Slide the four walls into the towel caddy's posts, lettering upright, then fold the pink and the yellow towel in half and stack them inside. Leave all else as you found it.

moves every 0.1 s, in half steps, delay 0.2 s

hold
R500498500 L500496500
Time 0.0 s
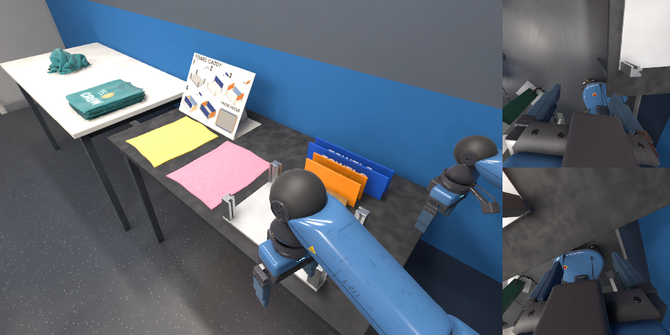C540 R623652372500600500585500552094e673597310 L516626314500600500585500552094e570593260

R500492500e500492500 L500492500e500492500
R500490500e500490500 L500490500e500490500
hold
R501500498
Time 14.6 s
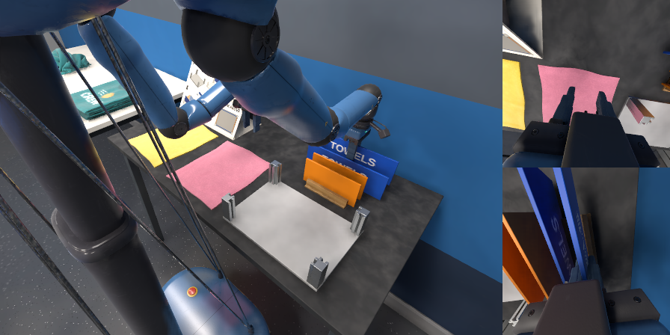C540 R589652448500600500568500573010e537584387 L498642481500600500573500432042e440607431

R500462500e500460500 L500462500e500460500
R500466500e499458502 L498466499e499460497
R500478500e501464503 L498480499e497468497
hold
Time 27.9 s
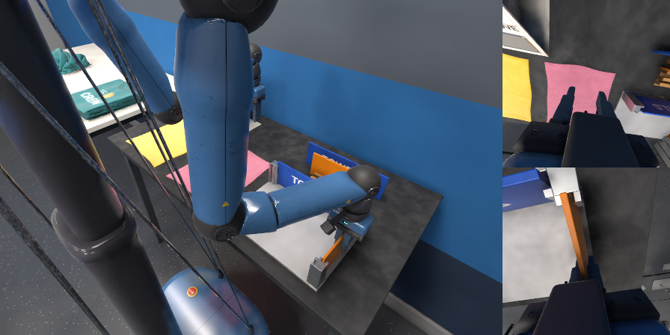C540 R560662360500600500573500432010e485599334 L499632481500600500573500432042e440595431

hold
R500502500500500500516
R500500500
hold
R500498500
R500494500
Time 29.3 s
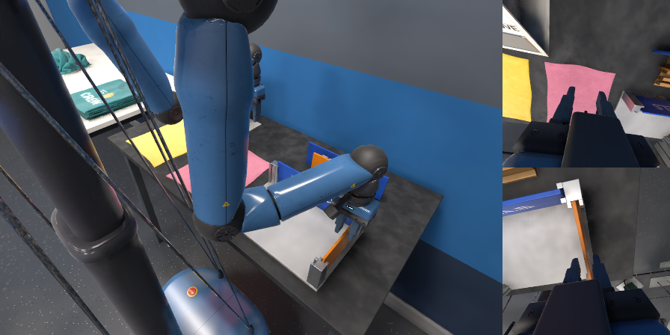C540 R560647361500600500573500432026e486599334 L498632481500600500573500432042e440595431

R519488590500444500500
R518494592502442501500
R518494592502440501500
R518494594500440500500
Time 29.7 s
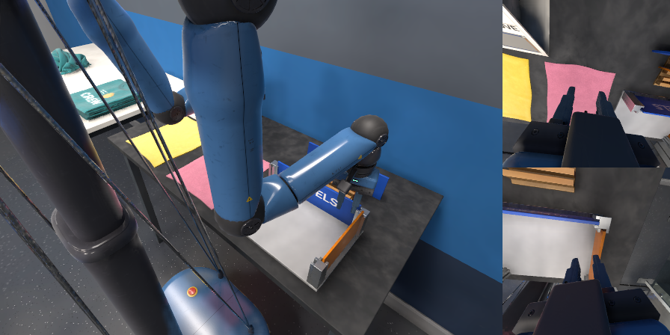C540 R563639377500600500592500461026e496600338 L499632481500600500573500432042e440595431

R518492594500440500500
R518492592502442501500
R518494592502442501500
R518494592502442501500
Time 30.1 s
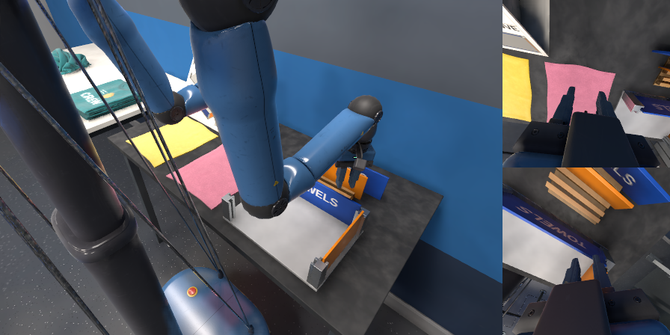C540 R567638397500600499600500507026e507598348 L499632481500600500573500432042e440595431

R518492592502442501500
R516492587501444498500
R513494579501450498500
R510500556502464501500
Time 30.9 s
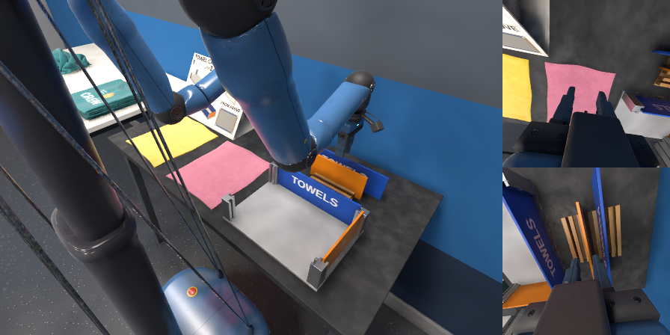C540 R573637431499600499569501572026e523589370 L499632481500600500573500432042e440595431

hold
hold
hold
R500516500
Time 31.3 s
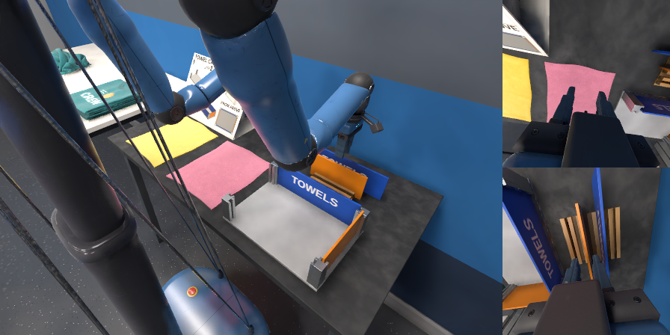C540 R573638431500600500569500573026e523589371 L499632481500600500573500432042e440595431

R500536500
R500558500
R500574500501500498500
R500576500
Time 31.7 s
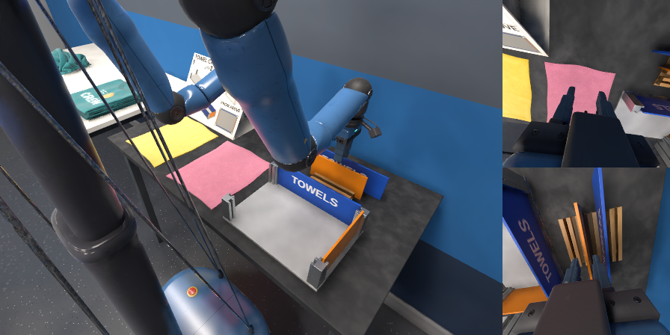C540 R573646431499600500569501573026e522589370 L498632481500600500573500432042e440595431

R500568500
R500550500
R498532499500500500474
R498516499
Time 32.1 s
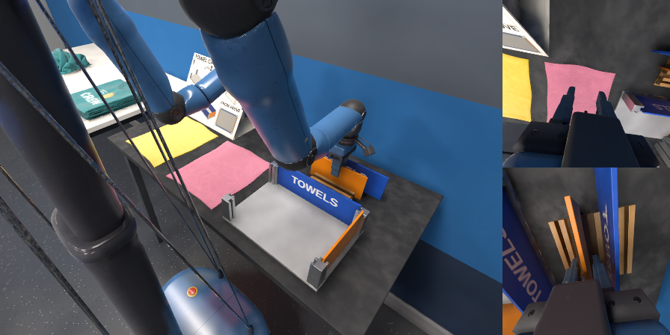C540 R573660431500600500569500573026e523589371 L499632481500600500573500432042e440595431

R500506500
hold
hold
hold
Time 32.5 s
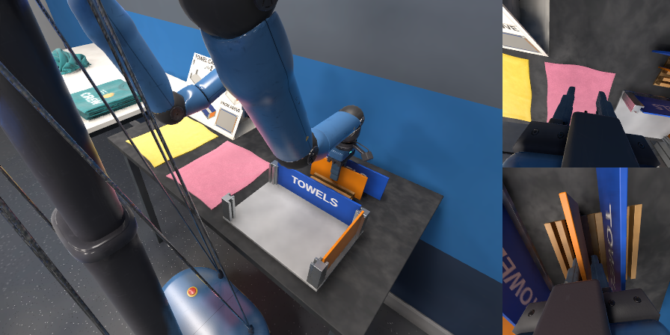C540 R573663432500600500569500573010e523588372 L499632481500600500573500432042e440595431

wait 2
R498476499
R498450499
R500422500
R498404499500500500500
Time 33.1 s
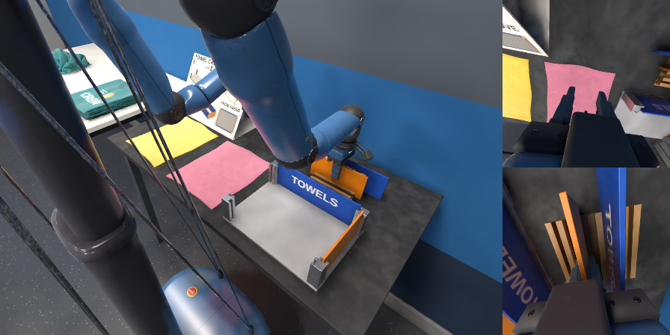C540 R573660432500600500569500573010e522589370 L499632481500600500573500432042e440595431

R492398499500504500500
R478408495500510500500
R450444490499528502500
R424480484501548503500
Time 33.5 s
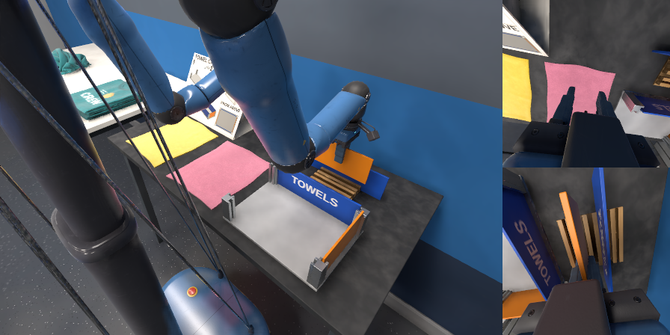C540 R572642431501600501570499572010e521589370 L499632481500600500573500432042e440595431

R412496483502556501500
R406498481502556501500
R406500481502556501500
R407500484502556501500
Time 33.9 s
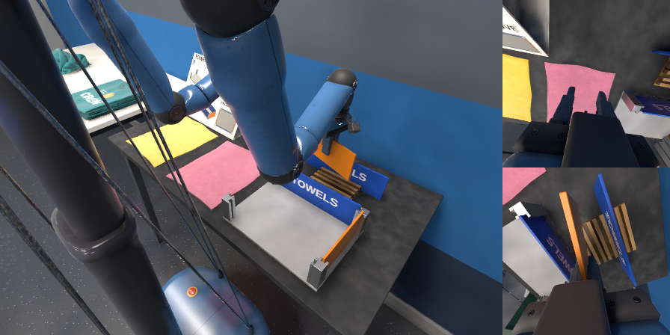C540 R558635429501600501588499547010e513594364 L499632481500600500573500432042e440595431

R407500484502556501500
R408502482504556502500
R408502482504556502500
R408500482502556501500
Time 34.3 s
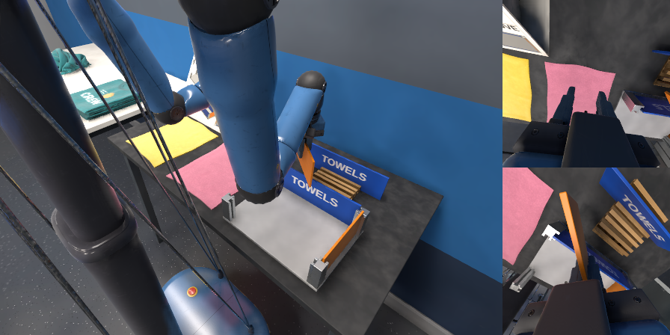C540 R537634424502600503600498506010e503598354 L498632481500600500573500432042e440595431

R406500481501558503500
R408500482503556503500
R414500484502554501500
R422504485502548501500
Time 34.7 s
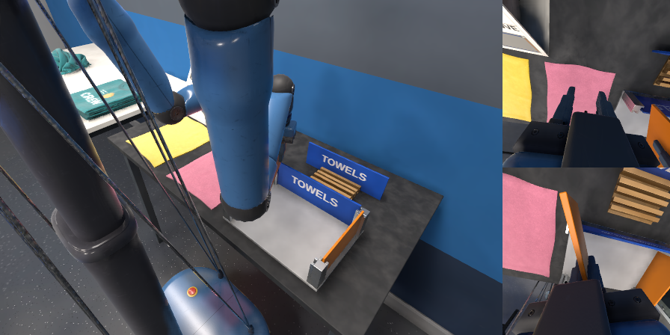C540 R517634420503600504593498463010e496600344 L498632481500600500573500432042e440595431

R445512491502532501500
R472518495501516503500
R490516498499508502500
R498512499500502500500
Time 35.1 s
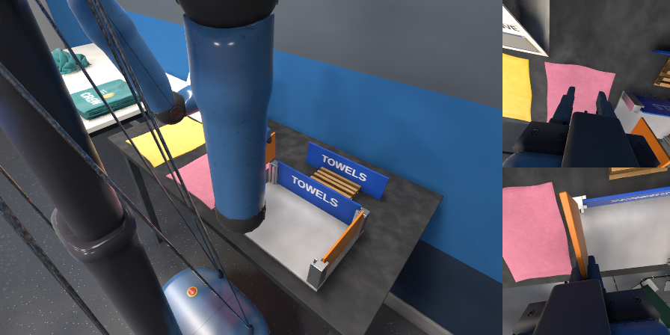C540 R501635417505600504575499434010e495600338 L498632481500600500573500432042e440595431

hold
R500502500
hold
hold
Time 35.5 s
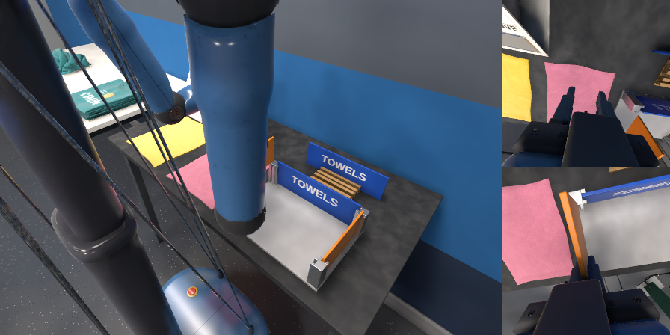C540 R500638417504600504573500432010e495600337 L499632481500600500573500432042e440595431

R500506500
R500516500
R497516497
R493510495
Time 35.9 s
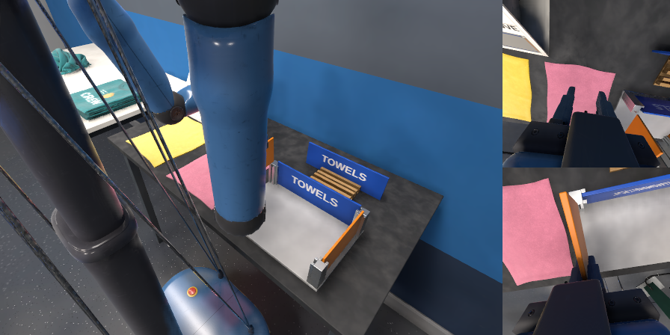C540 R500640417504600504573500432010e495600337 L498632481500600500573500432042e440595431

R497512497499500502500
R500518500497502503500
R502524501493502506500
R503532503493500508500
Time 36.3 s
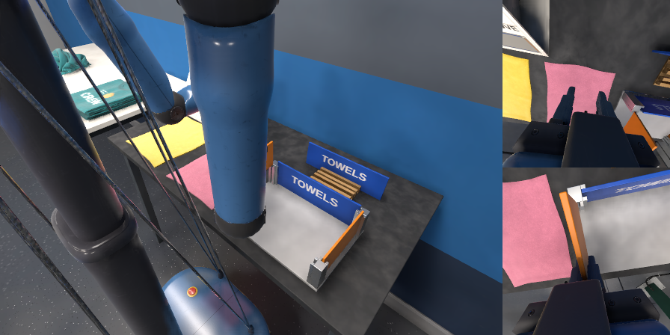C540 R499643416504600504573500432010e495600336 L499632481500600500573500432042e440595431

R501546503
R500558500
R498560499
R500552500
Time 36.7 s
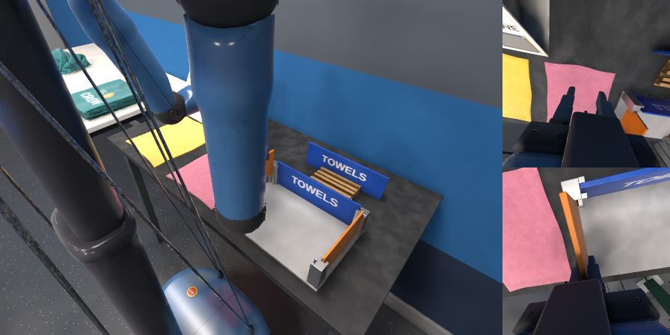C540 R500652417500600499573500431010e495600338 L499632481500600500573500432042e440595431

R500536500
R500520500
R500508500
hold
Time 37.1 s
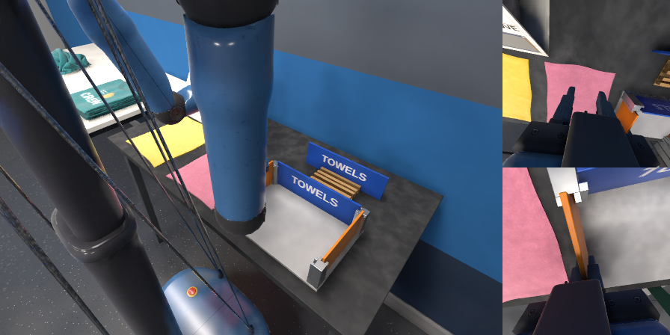C540 R500662417500600500573500431010e495600337 L499632481500600500573500432042e440595431

hold
R500502500500500500516
R500500500
hold
R500498500
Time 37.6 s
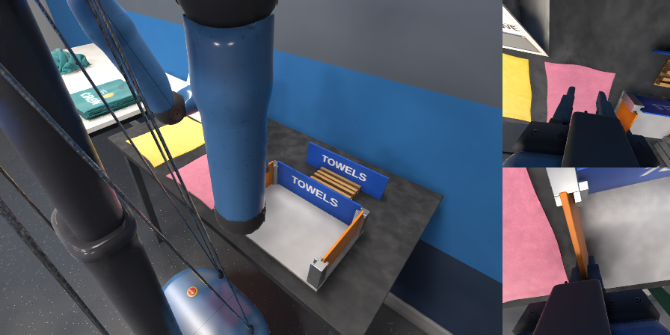C540 R500662417500600500573500431010e495600337 L498632481500600500573500432042e440595431

R500494500
R498488499
R498474499
R500452500
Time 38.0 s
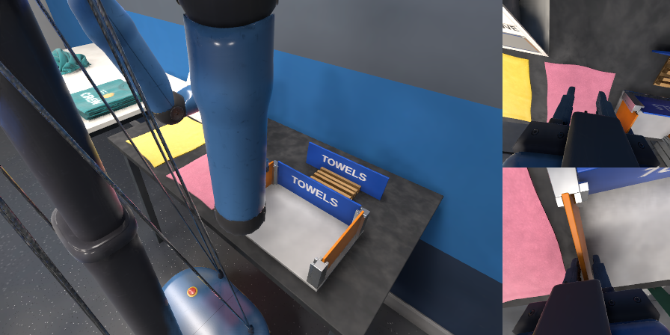C540 R500662417500600500573500431026e495600337 L499632481500600500573500432042e440595431

R502424501
R508410501500496500500
R537426511500480500500
R570454520500462500500
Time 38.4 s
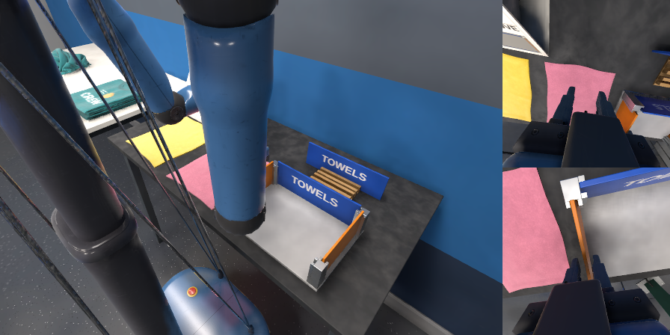C540 R500649417500600500573500432026e495600337 L499632481500600500573500432042e440595431

R592476525498450499500
R602490527498444499500
R604494530500442500500
R605494528500440500500
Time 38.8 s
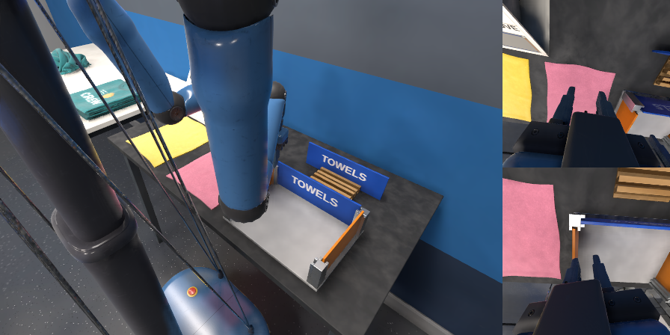C540 R516639421500600500590500457026e496600345 L498632481500600500573500432042e440595431

R605494528501440498500
R605494528501442498500
R607494529499442497500
R607494529499442497500
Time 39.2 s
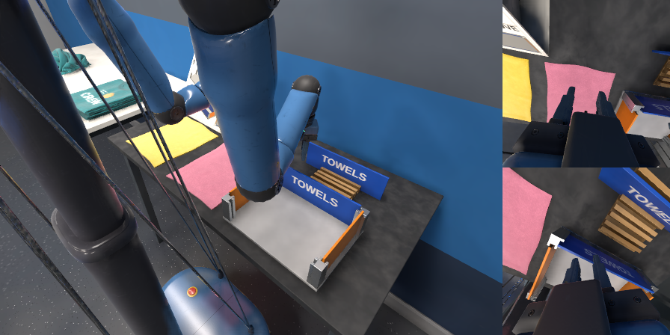C540 R542638428499600500600501506026e506596359 L498632481500600500573500432042e440595431

R604494530501442498500
R604494530501442498500
R601494528501444498500
R592494525501448498500
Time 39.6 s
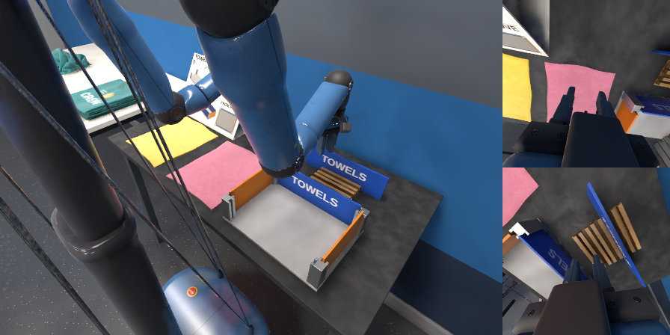C540 R565637435499600500588501548026e519590371 L499632481500600500573500432042e440595431

R566500518501462498500
R540506512501476498500
R519508506
R506506500
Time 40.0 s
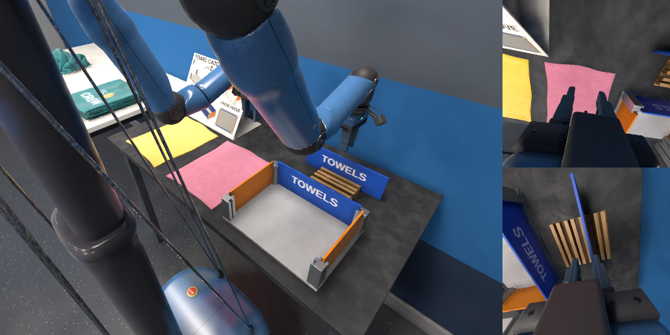C540 R579637439500600500571501571026e528583377 L499632481500600500573500432042e440595431

R500504500
hold
hold
hold
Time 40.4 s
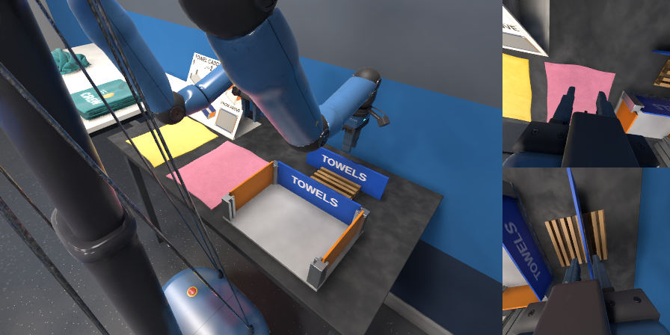C540 R581638440500600500569500572026e529582378 L498632481500600500573500432042e440595431

R500518500
R500538500
R498558499502498501500
R500572500
R500576500500500500500
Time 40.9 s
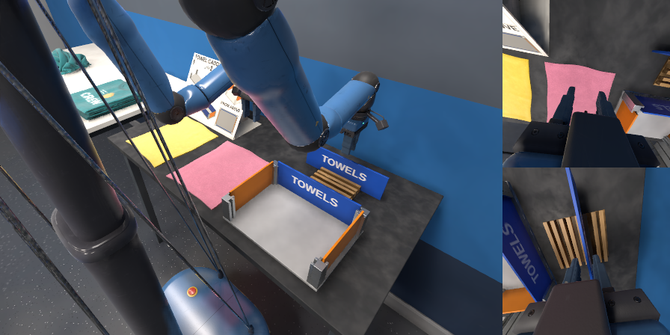C540 R581644440500600500569500573026e530582379 L499632481500600500573500432042e440595431

R500570500
R500552500
R500532500500500500474
R500514500
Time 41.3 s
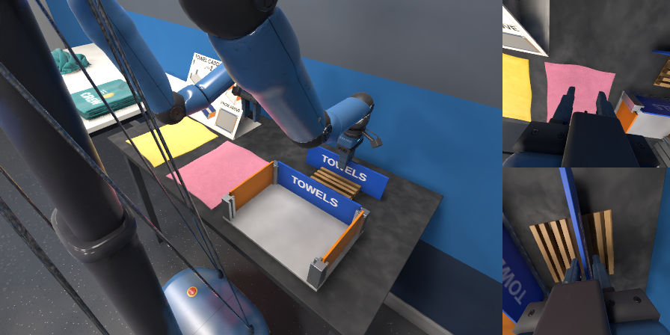C540 R581660439500600500568501573026e532579381 L499632481500600500573500432042e440595431

hold
R500500500
R500500500
hold
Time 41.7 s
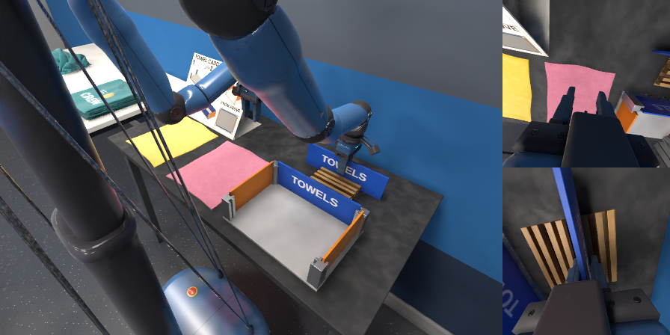C540 R581663440500600500568500573012e532578382 L499632481500600500573500432042e440595431

hold
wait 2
R500478500
R500452500
R500422500
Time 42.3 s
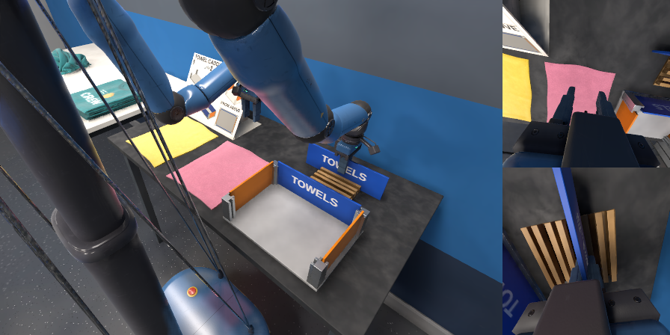C540 R581663440499600500568501573010e532579381 L499632481500600500573500432042e440595431

R497400497
R491396490500500500500
R480408481
R455444456
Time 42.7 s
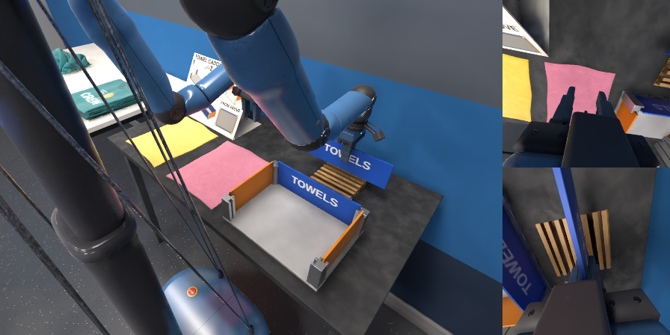C540 R581645439500600500568500573010e529583377 L499632481500600500573500432042e440595431

R432480433
R423498423498500499500
R422500421
R421500420
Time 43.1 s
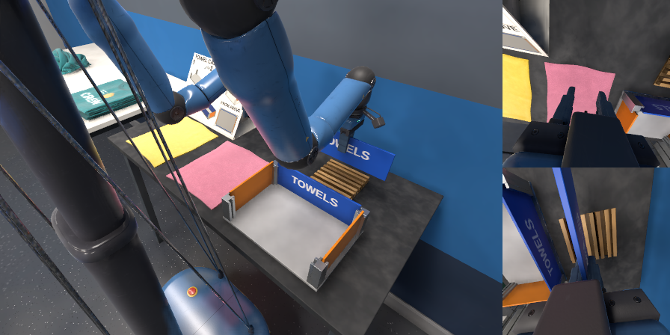C540 R572635430500600501568499573010e521590369 L499632481500600500573500432042e440595431

R422500422497500501500
R423502423
R424502421
R422500421498500499500
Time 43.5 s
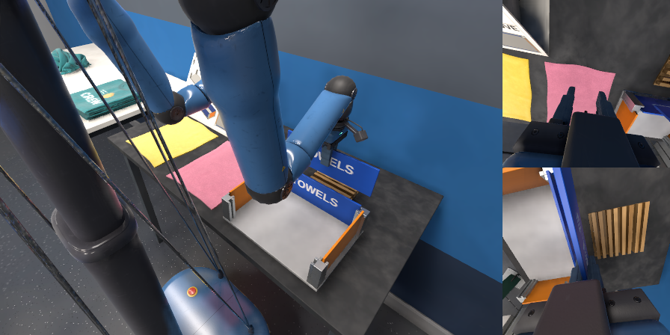C540 R555634413501600500568499573010e507598353 L498632481500600500573500432042e440595431

R422500421
R422500421
R422500422497500501500
R422500422
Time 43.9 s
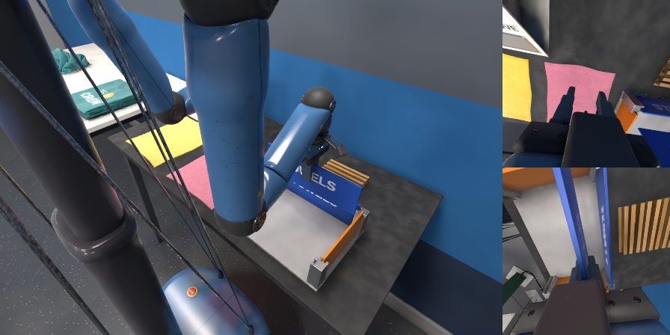C540 R538635396502600499568499573010e493600334 L499632481500600500573500432042e440595431

R423502423498500499500
R428502427
R434502434
R454508453
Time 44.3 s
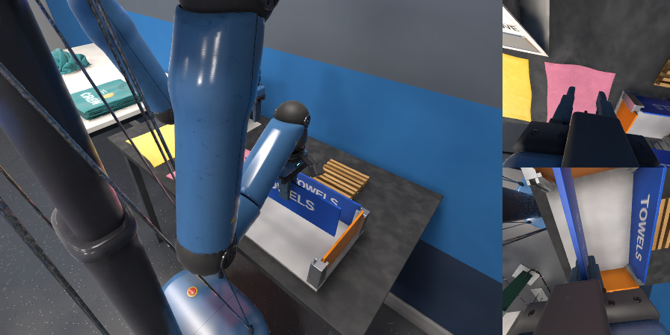C540 R521635378503600498568500573010e480595313 L499632481500600500573500432042e440595431

R476518475
R490518492
R498512499
hold
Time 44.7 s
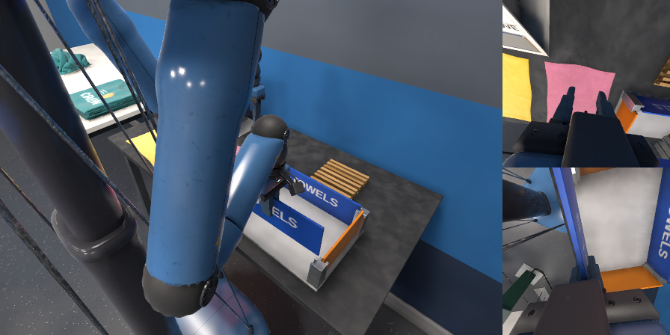C540 R511637367503600498568500573010e476588297 L498632481500600500573500432042e440595431

hold
hold
R498508499
R497516501498500499500
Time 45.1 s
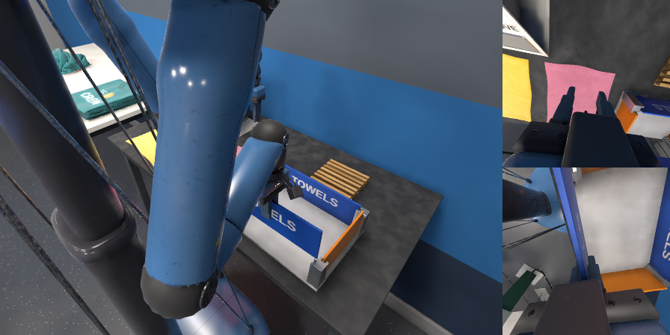C540 R510639367502600498568500573010e476588296 L499632481500600500573500432042e440595431

R497514503
R496510505
R497512503502498501500
R497516501504498502500
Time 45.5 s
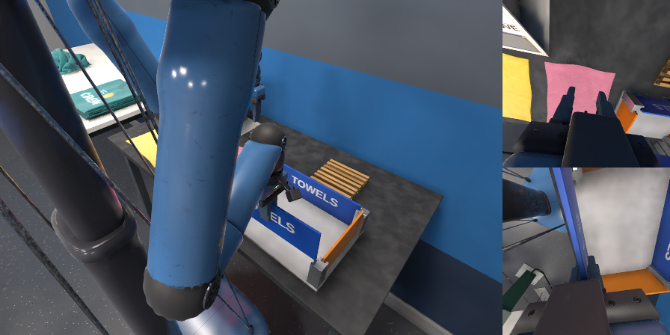C540 R510641368503600497569500573010e477588296 L498632481500600500573500432042e440595431

R498524499505500504500
R501534498504500506500
R501548498
R500558500
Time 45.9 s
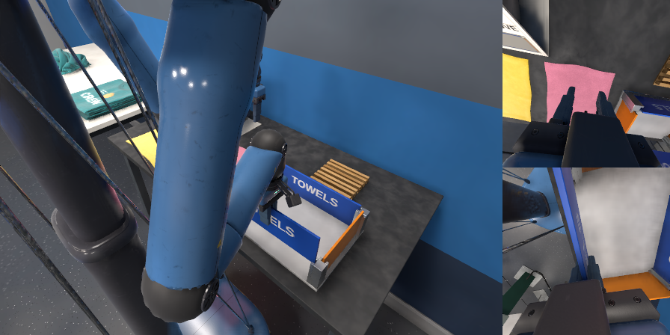C540 R510646368501600500568500573010e474588296 L499632481500600500573500432042e440595431

R500556500
R500550500
R500536500
R498522499
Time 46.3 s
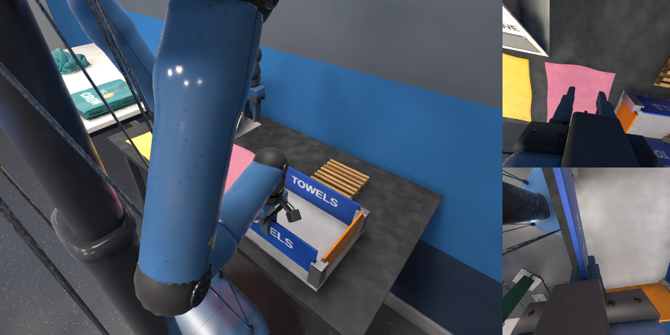C540 R510659368500600500568500573010e474588297 L499632481500600500573500432042e440595431

hold
R498504499
hold
hold
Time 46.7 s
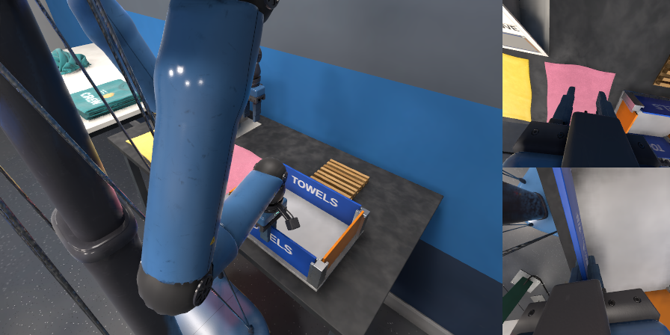C540 R510662368500600500568500573010e475588298 L498632481500600500573500432042e440595431

R500502500500500500516
R500500500
hold
R500498500
R500496500
R498490499
R498476499
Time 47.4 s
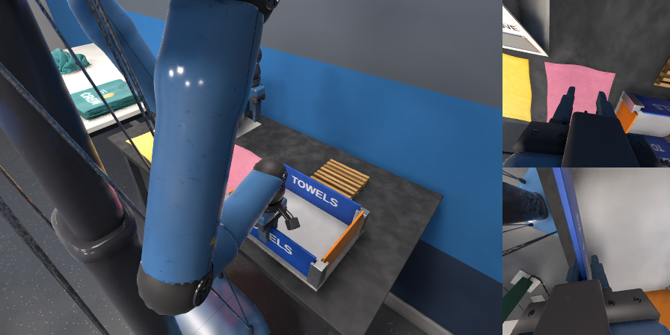C540 R510662368500600500568500573026e475588298 L498632481500600500573500432042e440595431

R500458500
R501436498
R501420498
R500432500
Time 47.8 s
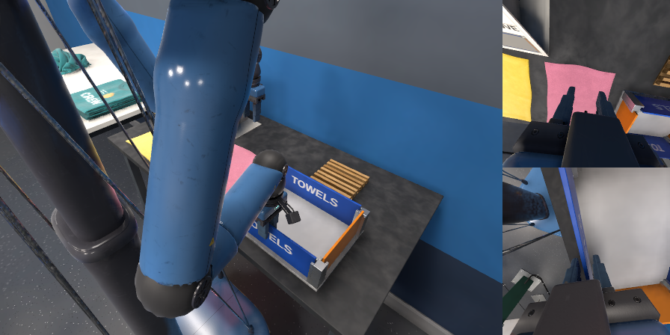C540 R510655368500600500568500573026e474588297 L499632481500600500573500432042e440595431

R500454500
R500476500
hold
hold
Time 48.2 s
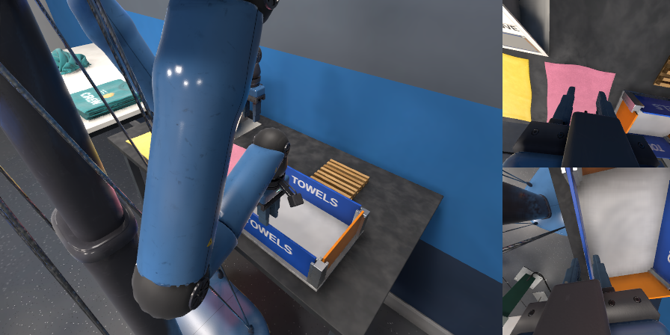C540 R510642367500600500568500573026e474587296 L498632481500600500573500432042e440595431

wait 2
B499500500
B490500500
B475500500
B461501500
